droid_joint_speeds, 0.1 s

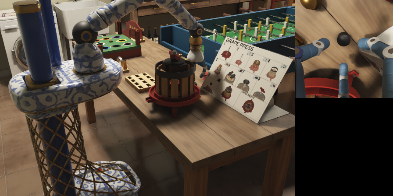R joints 12 56 2 80 -1 44 64, 600 -99 61, 0 1 -100, 27 -96 -1, 56, tips 0 -36 147, 31 18 146, -31 18 147. Torso joints 580. Base. Camera -336 -1342 707, 41 79 -45, 88 -48 -4

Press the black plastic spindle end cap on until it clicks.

[-0.01, 0.26, -0.01, -0.15, 0.01, -0.12, -0.01, 0.61, 0.000, 0.000, 0.000, 0.000, 0.000, 0.000, 0.000, 0.000, 0.000, 0.000, 0.000, 0.000, 0.00]
